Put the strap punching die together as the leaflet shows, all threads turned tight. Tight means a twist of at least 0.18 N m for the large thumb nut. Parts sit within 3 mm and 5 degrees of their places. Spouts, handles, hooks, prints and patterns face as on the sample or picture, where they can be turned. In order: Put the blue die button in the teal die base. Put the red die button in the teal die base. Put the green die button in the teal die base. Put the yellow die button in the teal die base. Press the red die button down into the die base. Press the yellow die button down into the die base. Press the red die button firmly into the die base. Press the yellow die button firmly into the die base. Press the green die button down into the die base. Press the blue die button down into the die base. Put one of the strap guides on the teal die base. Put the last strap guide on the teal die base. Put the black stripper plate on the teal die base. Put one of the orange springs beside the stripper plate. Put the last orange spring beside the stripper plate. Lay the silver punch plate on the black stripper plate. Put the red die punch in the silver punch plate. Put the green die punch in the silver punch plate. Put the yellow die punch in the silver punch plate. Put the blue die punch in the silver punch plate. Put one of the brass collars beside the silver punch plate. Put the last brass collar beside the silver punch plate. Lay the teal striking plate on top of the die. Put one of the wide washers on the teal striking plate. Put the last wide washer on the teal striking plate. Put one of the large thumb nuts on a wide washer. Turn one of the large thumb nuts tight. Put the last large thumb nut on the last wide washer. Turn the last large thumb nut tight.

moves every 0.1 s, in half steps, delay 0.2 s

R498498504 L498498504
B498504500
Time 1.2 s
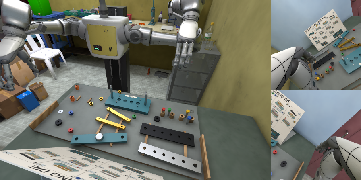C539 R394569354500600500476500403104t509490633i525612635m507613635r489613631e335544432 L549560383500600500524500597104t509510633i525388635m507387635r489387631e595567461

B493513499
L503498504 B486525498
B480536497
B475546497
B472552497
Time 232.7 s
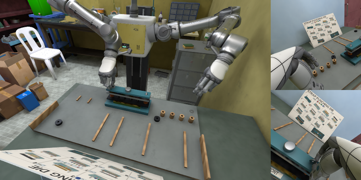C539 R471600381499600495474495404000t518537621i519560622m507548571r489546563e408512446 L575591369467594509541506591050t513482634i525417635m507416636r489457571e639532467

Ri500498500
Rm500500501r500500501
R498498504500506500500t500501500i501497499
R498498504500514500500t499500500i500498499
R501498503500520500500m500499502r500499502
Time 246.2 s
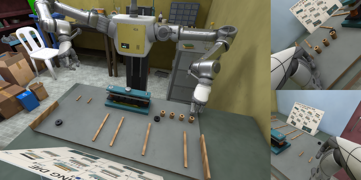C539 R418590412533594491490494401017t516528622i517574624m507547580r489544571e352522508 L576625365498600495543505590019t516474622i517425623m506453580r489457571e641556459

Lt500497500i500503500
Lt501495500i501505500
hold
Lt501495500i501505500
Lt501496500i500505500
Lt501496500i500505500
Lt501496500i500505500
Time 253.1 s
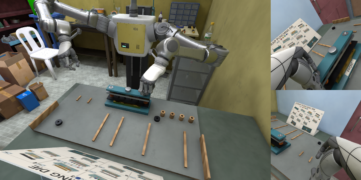C539 R418590412533594491490494401017t516528622i517574624m507547580r489544571e352521507 L515600370496600495564506576008t517466622i518434624m507451568r489453560e615573423

hold
Lt502494498i501506498
L501498503t500498499i500502499
Lt500501500i500499500
hold
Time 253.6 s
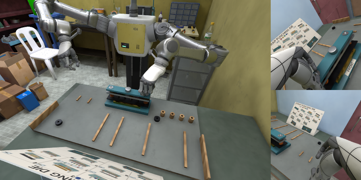C539 R418590412533594491490494401017t516528622i517574624m507547580r489544571e352521507 L515600370496600495564506576007t517466622i518434624m507451568r489453560e614573423

Lt500502500i500499500
Lt499503500i499496500m500501503r500501503
Lt499506500i499493499m500501506r500503506
Lt499507500i499492499m500500506r500503508
Lt499505500m500500507r500502507
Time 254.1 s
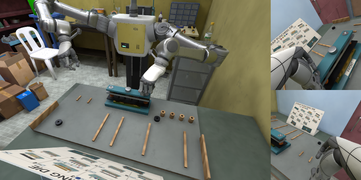C539 R418590412533594491490494401017t516528622i517574624m507547580r489544571e352521507 L515600370496600495564506576010t517468622i518432624m507451569r489453560e614573423

Li500498500m500500506r500500505
Lm500501505r500500503
Lr500500502
L501496503
L501490503m500500501
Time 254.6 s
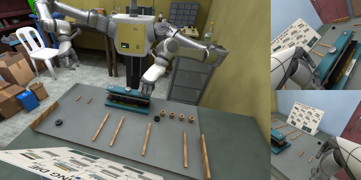C539 R418590412533594491490494401017t516528622i517574624m507547580r489544571e352521507 L515600370496600495564506576020t516474622i517424624m507452578r489456570e614573423

L502486501
L506484492
L513484482
L518484475
L518488475
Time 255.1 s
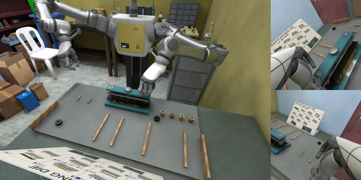C539 R418590412533594491490494401017t516528622i517574624m507547580r489544571e352521507 L516598369496600495564506576019t516474622i517424624m507453580r489457571e615571423

L512498484
L505510494
hold
hold
L501500503
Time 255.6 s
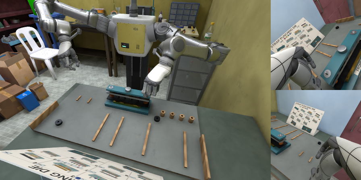C539 R418590412533594491490494401017t516528622i517574624m507547580r489544571e352521507 L519597364496600496564506576019t516474622i517424624m507453580r489457571e615570423

hold
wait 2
Lt500501501i500499502m500500501
Lt498506506i500490508m499499512
Lt496519512i502477512m499490534
Lt494530510i506469509m499460549
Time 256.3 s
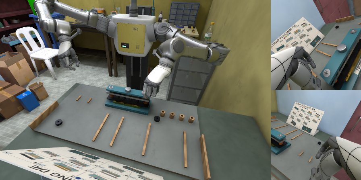C539 R418590412533594491490494401017t516528622i517574624m507547580r489544571e352521507 L519598364496600495564506576020t516474622i517424624m507453580r489457571e615571423

Lt495528505i508475503m500444542
Lm501451521
Lt499508498i503496499m501471503
Lm501485499
hold
